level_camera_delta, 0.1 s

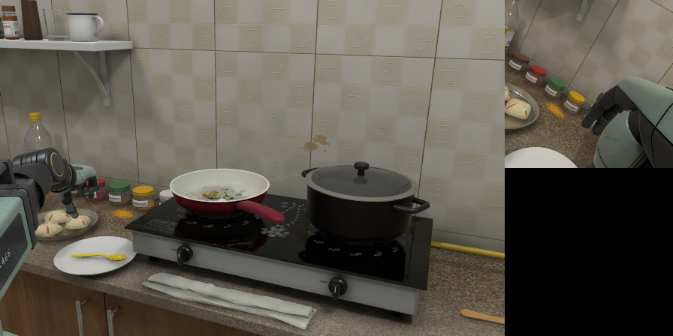R -396 401 998, -3 91 40, 16 -40 90, 50, tips 15 14 124, 24 79 125, 6 79 125, -10 40 66. Camera 574, 0 30 95, 100 -1 0

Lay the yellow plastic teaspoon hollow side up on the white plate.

done
